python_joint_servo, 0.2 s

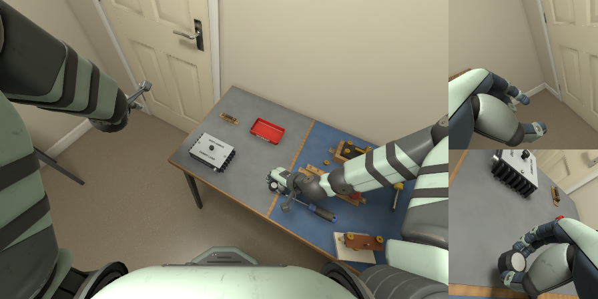R joints 105 39 15 123 -13 34 -73, 394 -179 62, -2 3 -100, 87 49 0, 27, tips 13 19 104, 20 58 105, 5 59 105, -8 36 47. L joints 151 -7 -1 127 20 26 70, 542 263 328, 53 -19 -83, -56 -81 -17, 18, tips 13 -18 105, 13 -61 106, 6 -37 62, -9 -34 55. Torso joints 829. Base. Head 0 58. Camera 125 1 745, 53 0 -85, 0 -100 0
right.servo_j([1.828, 0.676, 0.257, 2.151, -0.231, 0.601, -1.269])
right.gripper.move(0.027)
right.move_thumb(0.013, 0.019, 0.104)
right.move_index(0.020, 0.058, 0.105)
right.move_middle(0.005, 0.059, 0.105)
right.move_ring(-0.008, 0.036, 0.047)
left.servo_j([2.639, -0.115, -0.011, 2.224, 0.354, 0.462, 1.216])
left.gripper.move(0.018)
left.move_thumb(0.013, -0.018, 0.105)
left.move_index(0.013, -0.061, 0.106)
left.move_middle(0.006, -0.037, 0.062)
left.move_ring(-0.009, -0.034, 0.055)
torso.move(0.829)
base.move(0.000, 0.000, 0.000)
head.move(0.001, 1.013)

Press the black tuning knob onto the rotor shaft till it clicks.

right.servo_j([2.027, 0.857, 0.066, 2.220, -0.270, 0.353, -1.414])
right.gripper.move(0.013)
right.move_thumb(0.014, 0.033, 0.101)
right.move_index(0.019, 0.051, 0.104)
right.move_middle(0.005, 0.052, 0.103)
left.servo_j([2.640, -0.115, -0.011, 2.227, 0.354, 0.463, 1.217])
left.move_index(0.012, -0.061, 0.105)
head.move(-0.002, 1.011)
